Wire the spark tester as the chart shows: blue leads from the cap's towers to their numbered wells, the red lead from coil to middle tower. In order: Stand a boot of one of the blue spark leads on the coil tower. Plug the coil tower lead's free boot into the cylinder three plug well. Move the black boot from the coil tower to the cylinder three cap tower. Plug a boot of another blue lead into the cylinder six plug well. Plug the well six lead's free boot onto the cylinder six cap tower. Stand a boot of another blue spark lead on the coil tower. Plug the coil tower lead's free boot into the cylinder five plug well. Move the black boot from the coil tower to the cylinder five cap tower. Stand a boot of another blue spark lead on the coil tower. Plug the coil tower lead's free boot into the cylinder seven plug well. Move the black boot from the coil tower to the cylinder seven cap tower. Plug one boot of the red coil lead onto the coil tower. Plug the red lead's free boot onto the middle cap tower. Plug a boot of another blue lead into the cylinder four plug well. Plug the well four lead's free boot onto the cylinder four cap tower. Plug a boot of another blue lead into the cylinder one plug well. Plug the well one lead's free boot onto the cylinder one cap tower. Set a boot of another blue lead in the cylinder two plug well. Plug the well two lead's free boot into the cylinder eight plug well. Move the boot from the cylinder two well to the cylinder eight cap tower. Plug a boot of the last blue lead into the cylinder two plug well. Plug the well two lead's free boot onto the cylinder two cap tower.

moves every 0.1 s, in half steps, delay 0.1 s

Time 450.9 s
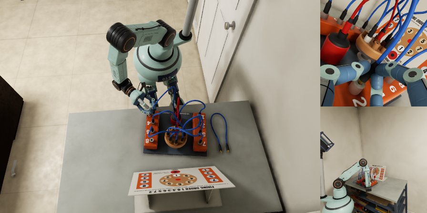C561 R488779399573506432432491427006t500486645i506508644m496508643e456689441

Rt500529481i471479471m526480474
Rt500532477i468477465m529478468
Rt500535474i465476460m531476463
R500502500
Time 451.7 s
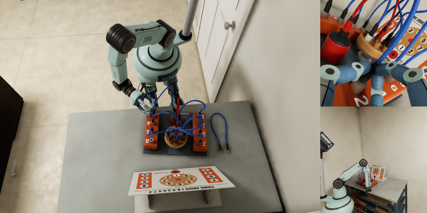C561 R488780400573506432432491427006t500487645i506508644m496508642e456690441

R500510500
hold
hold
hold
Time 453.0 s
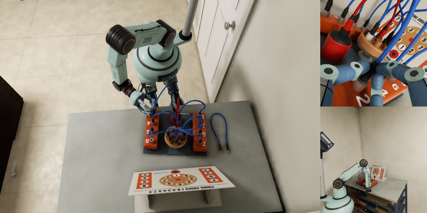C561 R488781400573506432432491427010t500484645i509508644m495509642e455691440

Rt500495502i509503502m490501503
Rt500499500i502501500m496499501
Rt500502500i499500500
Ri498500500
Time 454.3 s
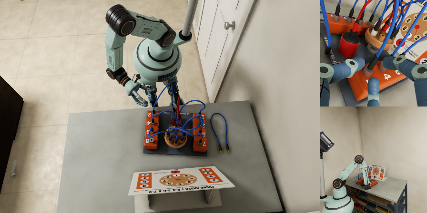C561 R481773411571526435431510429031t500477647i520512647m479512647e460673457

R528424535571506513500i501500500
R527426531571508515500
R529428529568510519500
R535432528566510521500
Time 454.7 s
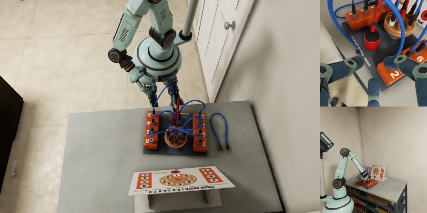C561 R487759419565559452426534442034t500475647i521513647m478512647e493652480

R550448519564512523500
R565464509560512526500
R583480499555512532500
R591494491549512535500
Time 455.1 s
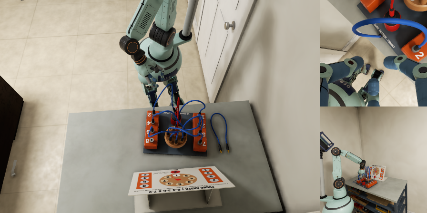C561 R498747425546588487414541471034t500475647i522513647m478512647e510649496

R592506487536514538500
R584516487526514537500
R566534485511512533500
R546554481495510530500
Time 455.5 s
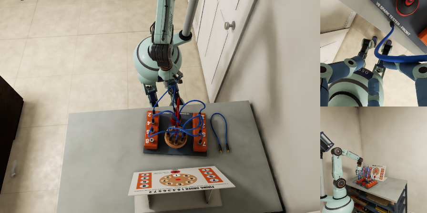C561 R516748424519598511403520489034t500475647i522513647m478512647e508649495

R531570477485508525500
R521576476480506522500
R517578476480506522500
R515576475482506520500
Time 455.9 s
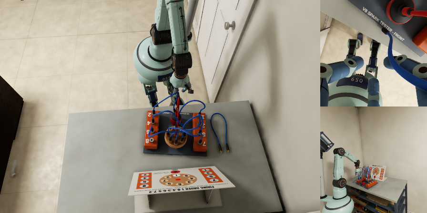C561 R523762419498600503400499495034t500475647i522513647m478512647e509650486

R514568477486504515500
R512554483491504509500
R507530493
R500508498
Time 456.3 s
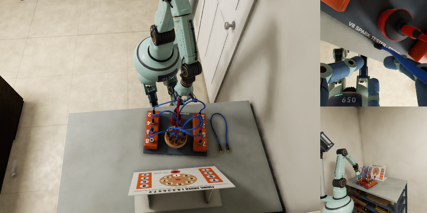C561 R526777413486599493401486499034t500475647i522513647m478512647e514654476

R498500500500500500500
hold
hold
R501500512
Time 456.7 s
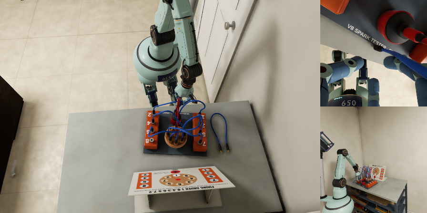C561 R526778413486599493401486499034t500475647i522513647m478512647e514654475

R501500524
R501500530
R501498528
R501500528
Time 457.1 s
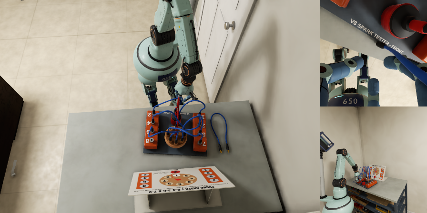C561 R526778417486599493401486499034t500475647i522513647m478512647e513653477

R501500526
R500500516
hold
hold
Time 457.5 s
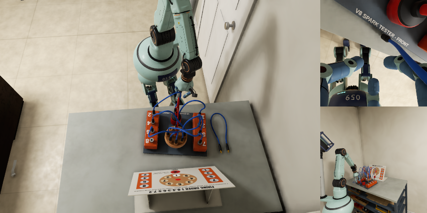C561 R526778422486599493401486499034t500475647i522513647m478512647e512652481

hold
hold
hold
hold
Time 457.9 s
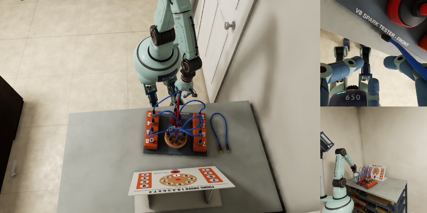C561 R526778422486599493401486499034t500475647i522513647m478512647e512652481

R500500502498514500500
R500500502496530500500
R500500502494534497500
R498500502494534497500
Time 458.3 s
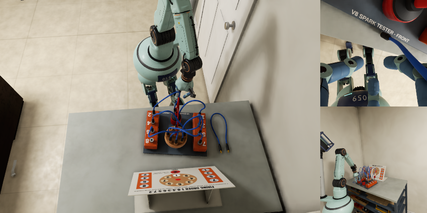C561 R526778423485599493402486514034t500475647i522513647m478512647e513652481

R498500502494534497500
R498500502494534497500
R498500502496534498500
R500500502496534498500
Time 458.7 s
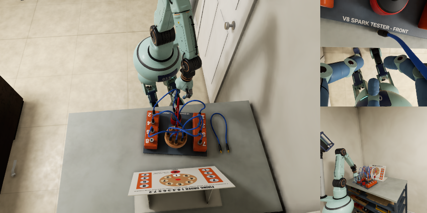C561 R526778423486599493409489539034t500475647i522513647m478512647e512652481

R500500500494532497500
R500498502494528499500
R498498502496526500500
R498500500498522498500
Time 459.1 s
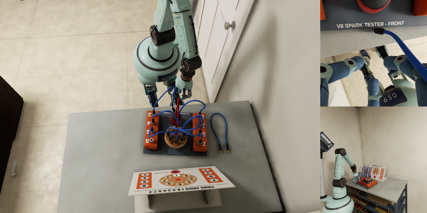C561 R526777423485599493420492560034t500475647i522513647m478512647e512652482

R500502500498514498500
hold
hold
hold
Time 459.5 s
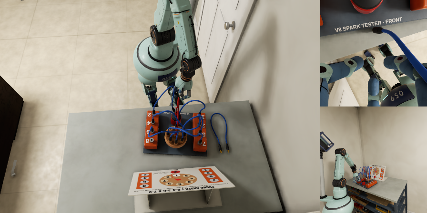C561 R525778423486599493426494567034t500475647i522513647m478512647e512652482

R505500507
R513500513
R523500512
R531500507
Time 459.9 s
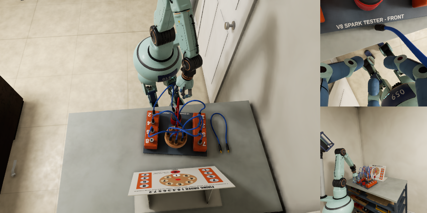C561 R527778425485599493425494566034t500475647i522513647m478512647e512652482

R534500502
R530498499502500498500
R518498500
hold
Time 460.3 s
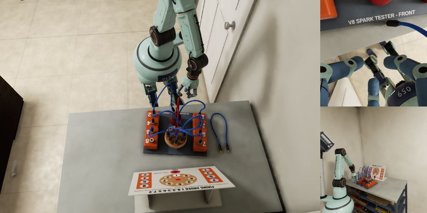C561 R534777426486599494425494566034t500475647i522513647m478512647e514652481

hold
hold
hold
R499504486504486504500
